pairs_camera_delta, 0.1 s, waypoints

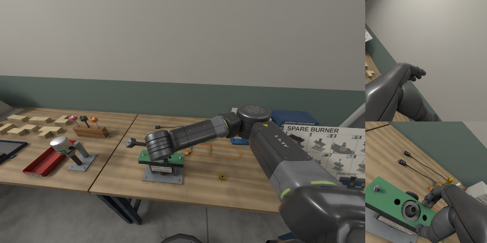R -66 152 540, -1 78 63, 13 -62 77, 41, tips 14 21 124, 24 76 125, 7 79 125, -10 43 56, -22 42 51. L -264 -134 133, 50 -48 72, 84 47 -27, 96, tips 15 12 123, 21 -106 124, 4 -106 125, -13 -107 122, -28 -104 102. Base. Head -15 38. Camera 1429, 1 -78 -63

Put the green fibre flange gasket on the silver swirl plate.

R: position x=+0 y=+6 z=+5 rotation rx=+0.0 ry=-0.7 rz=-0.5 grip=-15 thumb thumb_x=+3 thumb_y=+21 thumb_z=-6 index index_x=-1 index_y=-9 index_z=-2 middle middle_x=+0 middle_y=-11 middle_z=-3 ring ring_x=+0 ring_y=+0 ring_z=+0 little little_x=+0 little_y=+0 little_z=+0 | L: position x=+1 y=+0 z=+0 rotation rx=+0.0 ry=-0.1 rz=+0.1 | base forward=+0 left=+0 turn_left=-0.1 | head pan=+0.3 tilt=+0.0
